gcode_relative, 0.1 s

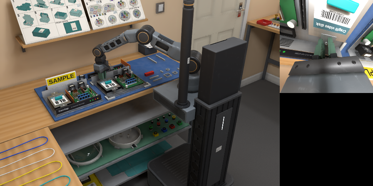R 523 367 922, -1 -1 -100, -42 91 0, 13. Base. Camera -1029 1065 1810, 72 -46 -52, -55 -83 -2

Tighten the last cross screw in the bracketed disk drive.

G91 G1 X0.0 Y0.0 Z0.0 A0.0 B0.0 C0.0 S5.3
